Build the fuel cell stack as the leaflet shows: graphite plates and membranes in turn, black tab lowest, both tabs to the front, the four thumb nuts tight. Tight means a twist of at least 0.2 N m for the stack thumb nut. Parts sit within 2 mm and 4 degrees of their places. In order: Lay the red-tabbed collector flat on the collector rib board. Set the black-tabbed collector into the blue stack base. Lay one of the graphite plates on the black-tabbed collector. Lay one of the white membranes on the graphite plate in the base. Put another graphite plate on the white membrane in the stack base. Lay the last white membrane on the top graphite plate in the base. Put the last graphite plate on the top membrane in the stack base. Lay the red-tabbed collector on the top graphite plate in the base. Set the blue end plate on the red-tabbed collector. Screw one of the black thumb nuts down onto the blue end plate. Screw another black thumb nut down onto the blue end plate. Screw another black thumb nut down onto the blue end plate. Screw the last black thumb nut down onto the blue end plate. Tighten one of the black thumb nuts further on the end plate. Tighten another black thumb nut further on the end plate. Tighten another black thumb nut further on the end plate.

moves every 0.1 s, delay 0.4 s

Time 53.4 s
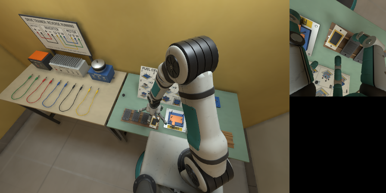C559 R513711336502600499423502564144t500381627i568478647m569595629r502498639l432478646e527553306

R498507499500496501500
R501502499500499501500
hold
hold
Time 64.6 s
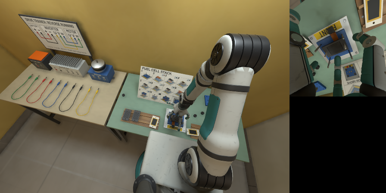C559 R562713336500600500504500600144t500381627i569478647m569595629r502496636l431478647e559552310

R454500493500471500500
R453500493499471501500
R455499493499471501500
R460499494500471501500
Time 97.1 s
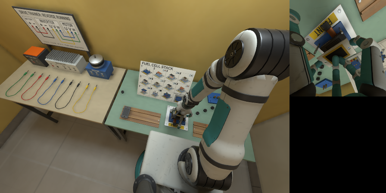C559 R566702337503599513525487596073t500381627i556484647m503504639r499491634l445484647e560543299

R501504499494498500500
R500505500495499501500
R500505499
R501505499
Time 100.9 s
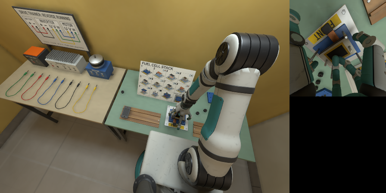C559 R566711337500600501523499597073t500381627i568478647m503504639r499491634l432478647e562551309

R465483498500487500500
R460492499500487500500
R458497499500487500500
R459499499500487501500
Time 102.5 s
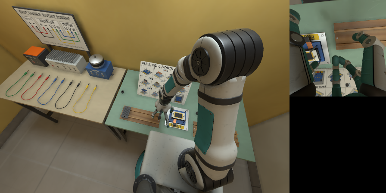C559 R530699336500600500470500595073t500381627i568478647m503504639r499491634l432478647e540542298

Rm507510506
Rm507510506
Rm508510505
Rm508511504
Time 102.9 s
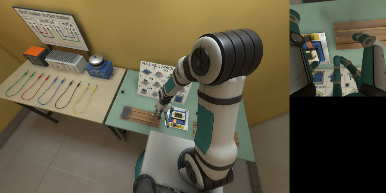C559 R530699336500600500470500595074t500381627i568478647m506508642r502495635l432478647e540542298

Rm508511504
Rm508511503
Rm508511503
Rm508512502
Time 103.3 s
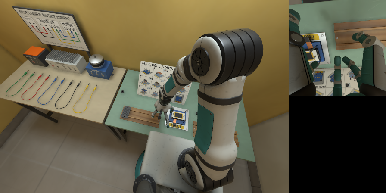C559 R530699336500600500470500595083t500381627i568478647m514520648r502496636l432478647e540542298

Rm508512501
Rm509512501
R499499499500498500500m509512500
R496499499500495500500m509512499
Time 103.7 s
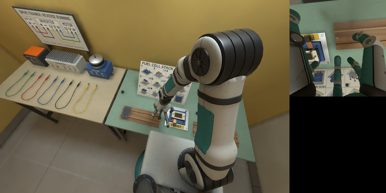C559 R530699336500600500470500595094t500381627i568478647m524533652r502496636l432478647e540542298

R489499500500490500500m509512499
R481499502501486500500m509512498
R470499504501484500500m509512497
R461499504500484500500m509512496
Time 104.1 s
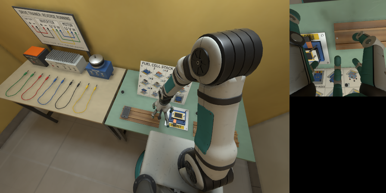C559 R530699337500600500468500595105t500381627i568478647m534547653r502496636l432478647e540543298

R454499506500483501500m508512496
R451499506500483501500m508511495
R450499506500483501500m508511494
R450499506500483500500m508511494
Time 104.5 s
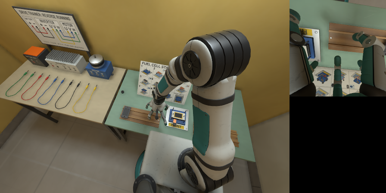C559 R519699338500600500449500586117t500381627i568478647m545562651r502496636l432478647e536543298

R450499506500484500500m508511493
R450499506500484501500m508510493
R450500506500483501500m506508493
R452503506500483501500m505507493
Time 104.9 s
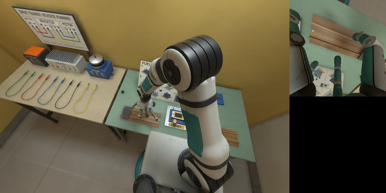C559 R498699341500600500429500570129t500381627i568478647m555575645r502496636l432478647e525547298

R458511505500483501500m505507494
R466519504500484501500m505507493
R476523503500485501500
R486522502501488501500
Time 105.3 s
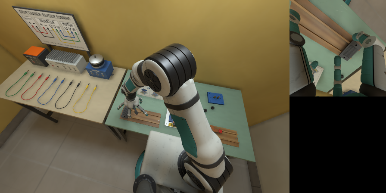C559 R476699344501600500414501550138t500381627i568478647m563587637r502496636l432478647e515552298

R494515500501493501500
R499507499
hold
R501500499500500500500
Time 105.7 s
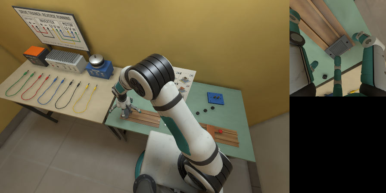C559 R464706346500600500405501531144t500381627i568478647m568594631r502496636l432478647e506562301

hold
hold
hold
R501505498
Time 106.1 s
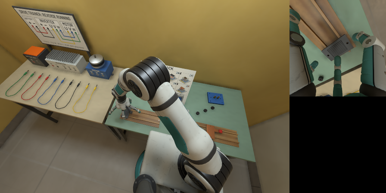C559 R462711346500600500403500525144t500381627i568478647m568594630r502496636l432478647e503565303

R500511498
R500515498500499500500
R500515499
R501513498
R501509498
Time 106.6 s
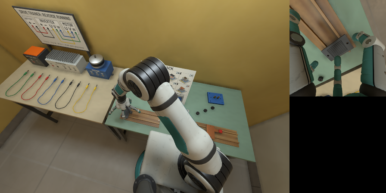C559 R462712346500600500403500525144t500381627i568478647m568594630r502496636l432478647e503566303

R501505499
hold
hold
hold
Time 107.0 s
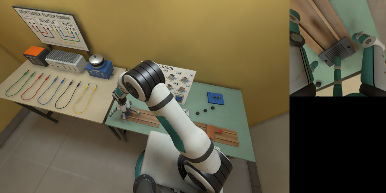C559 R462719346500600500403500524144t500381627i568478647m568594630r502496636l432478647e501571305

hold
Ri491503500l510503500
Ri487504501l513504501
Ri487504500l513504500
Ri487504500l513504500
Ri487504499l511504499
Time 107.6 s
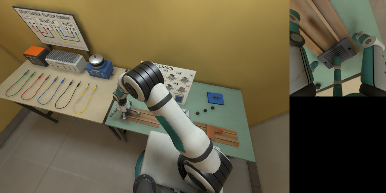C559 R462720346500600500403500524144t500381627i568478647m568594630r502496636l432478647e500572305

Ri487504499l513504499
Rl513503499
hold
hold
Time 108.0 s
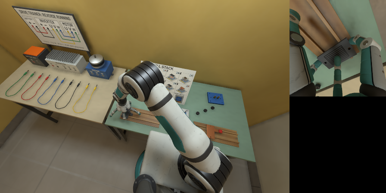C559 R462720346500600500403500524144t500381627i557482647m568594630r502496636l444482647e500572305

R501494499l513501499
R502488499500502500500i487501499
R506475498500506500500
R512464497500511500500
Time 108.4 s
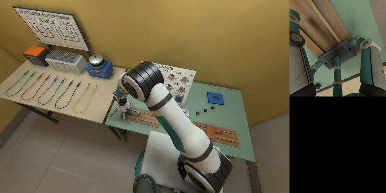C559 R462720346500600500403500524144t500381627i556484647m568594630r502496636l445484647e500572305

R521460497500515500500
R531465496500517500500
R540477495500518500500
R546489495500518500500
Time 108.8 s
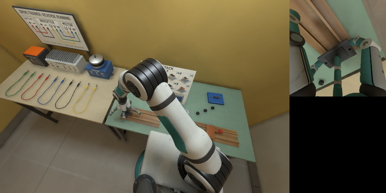C559 R463713346500600500405500530144t500381627i556484647m568594630r502496636l445484647e503568304

R549497495500518500500
R550499495500518500500
R551499494500518499500
R551499494499518499500
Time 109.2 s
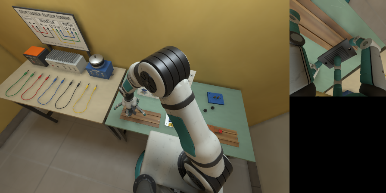C559 R477701345499600500415499553144t500381627i556484647m568594630r502496636l445484647e512555299

R550499494500518500500
R550499494500518500500
R551499494500518499500
R551499495500518499500
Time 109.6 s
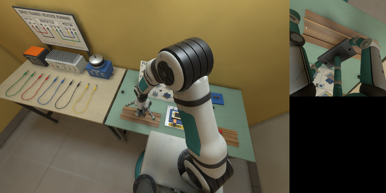C559 R498701343499600500433499574144t500381627i556484647m568594630r502496636l445484647e523549299

R550499494500518499500
R550499494500518499500
R550499494500518499500
R550499494500518500500
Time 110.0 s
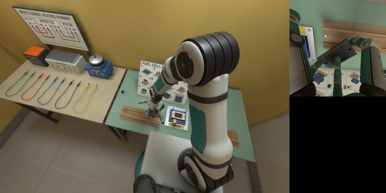C559 R517701341499600500452499588144t500381627i556484647m568594630r502496636l445484647e534546300

R550499494500518500500
R548499495500518499500
R543499495500518499500
R535499496500518499500
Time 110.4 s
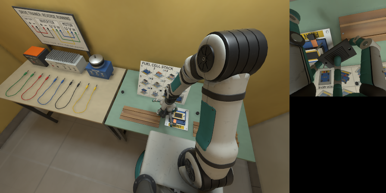C559 R541701338499600500481500598144t500381627i556484647m568594630r502496636l445484647e545544300

R525499497500516499500
R515499498500513499500
R507500498500508500500
R503501499
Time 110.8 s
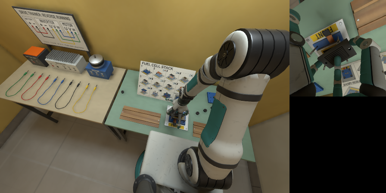C559 R560701337499600500508500600144t500381627i556484647m568594630r502496636l445484647e556543300

R501501499
R501500499500500499500
hold
hold
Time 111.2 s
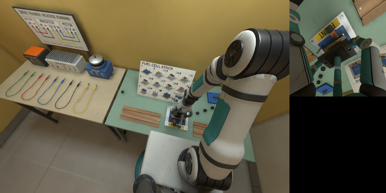C559 R566701336499600500525500597144t500381627i556484647m568594630r502496636l445484647e561543300

hold
R500502499505500499500
R500506498509499498500
R500507498
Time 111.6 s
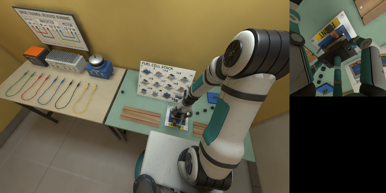C559 R566701336500600500525500597144t500381627i556484647m568594630r502496636l445484647e561544300

R500507498
R501506499501500500500
R501505499
R501504499
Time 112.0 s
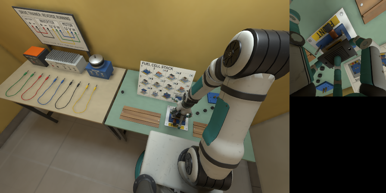C559 R566703336502600507524492597144t500381627i556484647m568594630r502496636l445484647e560544300

R500503498
R500502499
R501500499
hold
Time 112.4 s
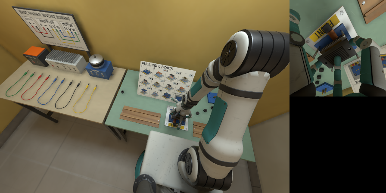C559 R566706336502600509524491597144t500381627i556484647m568594630r502496636l445484647e561546303

hold
R500504499
R500508499
R501509499
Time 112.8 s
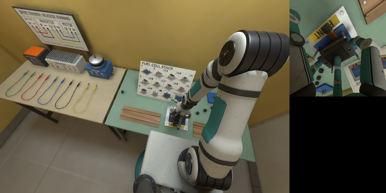C559 R566707336502600508524491597144t500381627i556484647m568594630r502496636l445484647e561547304

R501508498
hold
R500501498
hold
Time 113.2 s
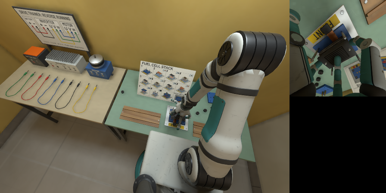C559 R566710336502600508524491597144t500381627i556484647m568594630r502496636l445484647e561548306

hold
R501499499i511496500l489496500
Ri513496499l487496499
Ri513496499l487496499
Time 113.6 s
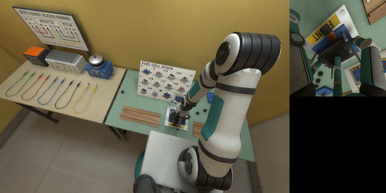C559 R566712336502600509524491597144t500381627i556484647m568594630r502496636l445484647e561550308

Ri510496499l490496499
Ri503498500l497498500
Ri500499500l500499500
Ri498500500l502500500
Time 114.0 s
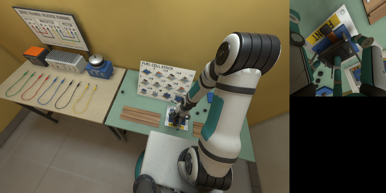C559 R566711336502600509524491597144t500381627i565481647m568594630r502496636l436481647e561550308

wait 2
R501495499
R501488499
R502476498500497501500
R504467497499493501500
R510469494499485500500
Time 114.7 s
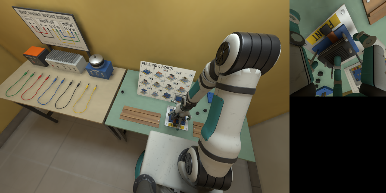C559 R566711336502600509524491597144t500381627i569478647m568594630r502496636l431478647e561550308

R517478490499478500500
R527488486499475500500
R535496482498475500500
R539500478498474499500
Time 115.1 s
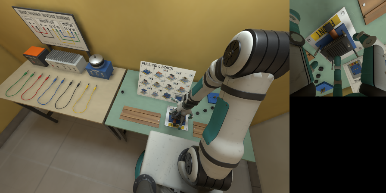C559 R567702336501600508519492598144t500381627i569478647m568594630r502496636l432478647e561543299

R542500477499474499500
R543500476499474499500
R543500476499474499500
R542500476498474498500
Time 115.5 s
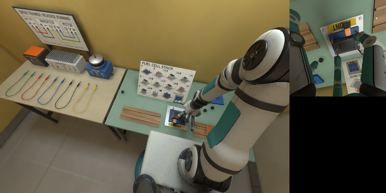C559 R577696331498600506485493599144t500381627i569478647m568594630r502496636l432478647e567539291

R542501477498474498500
R542506477499474498500
R541512478499474498500
R536521480499473498500
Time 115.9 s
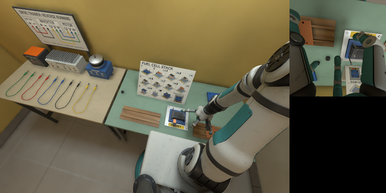C559 R594697321497600504448495585144t500381627i569478647m568594630r502496636l432478647e576539287

R530527484499474498500
R521528488499477498500
R513525493499481498500
R505516496500488498500
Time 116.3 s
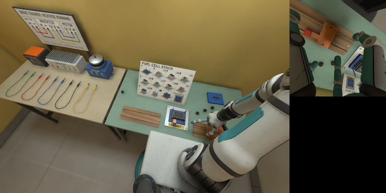C559 R612699311497600502420497560144t500381627i569478647m568594630r502496636l432478647e587542284

R501508498
hold
hold
hold
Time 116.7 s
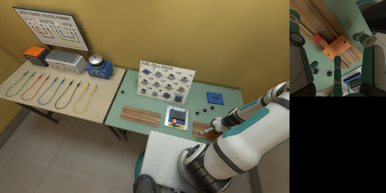C559 R621711306498600500404498529144t500381627i569478647m568594630r502496636l432478647e599551287

hold
hold
hold
hold
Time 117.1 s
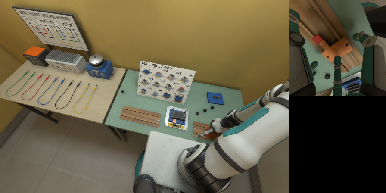C559 R622713306500600500403500526144t500381627i569478647m568594630r502496636l432478647e600552288

R499499500
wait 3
R500506500
R501512501
R501515501
R501515501
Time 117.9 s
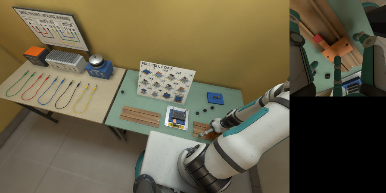C559 R622713306500600500403500526144t500381627i569478647m568594630r502496636l432478647e600552288

R500514500
R499510499
R499505499
hold
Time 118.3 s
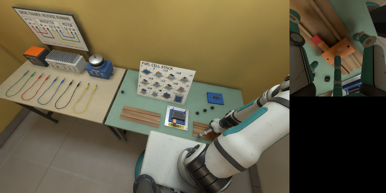C559 R622717307500600500403500526144t500381627i569478647m568594630r502496636l432478647e603556290

R500500499500499500500
Rr500502501
Ri490503500r499502502l509503500
Ri487504501r499503502l513504501
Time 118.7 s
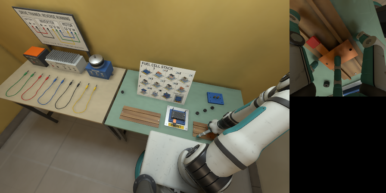C559 R622722307500600500403500526144t500381627i569478647m568594630r502496636l432478647e605560293

Ri487504501r499503503l513504501
Ri487504500r498504503l513504500
Ri487504499r498504504l511503499
Ri487503499l512503499
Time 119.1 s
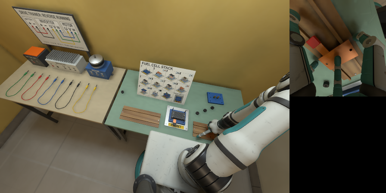C559 R622722307500600500403500525144t500381627i567479647m568594630r503496636l433479647e605560293

Rr498505504l513503499
R499500499
hold
Rr497504505
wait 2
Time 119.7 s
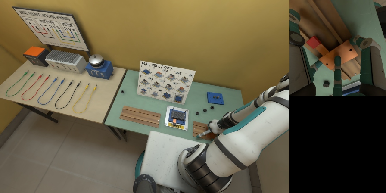C559 R622722307500600500403500525144t500381627i557483647m568594630r503497636l446484647e605560293

R499496499500501500500
R498489500500503500500r499500499
R495476502500509500500
R490463504500516500500r499500498
R480458508500522500500r500500499
R472461512500526500500r500500501
R463473517500527500500
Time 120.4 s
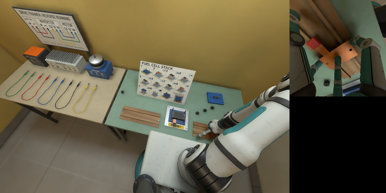C559 R622720307500600500404500527143t500381627i557483647m568594630r502498638l446484648e604558292

R458486520500528500500
R455495522500528501500
R454498522500528501500
R453499522500528501500
